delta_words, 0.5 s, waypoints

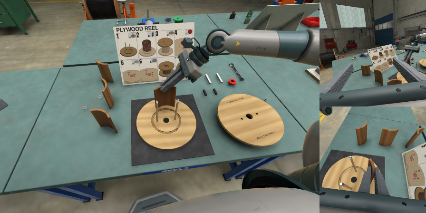R 18 432 440, -66 74 -8, -12 0 99, 11. L -416 248 225, 43 7 90, 90 -5 -43, 128. Base. Camera 1448, 0 79 61, 100 0 0

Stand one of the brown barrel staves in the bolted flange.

R left 1 down 6 near 8 ccw 1 close 11 L right 0 tipaway 0 B500500500
